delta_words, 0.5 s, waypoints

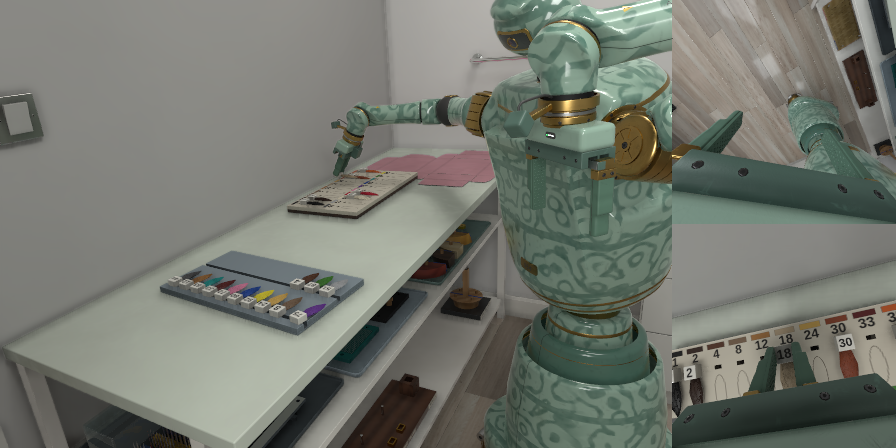R -30 416 1720, -42 88 22, 51 2 86, 22. L 282 240 645, 4 100 1, -26 0 97, 110. Base. Camera 490, -3 33 94, 100 10 0

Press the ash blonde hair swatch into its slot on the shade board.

R down 4 tipaway 0 close 22 L down 1 B500500500
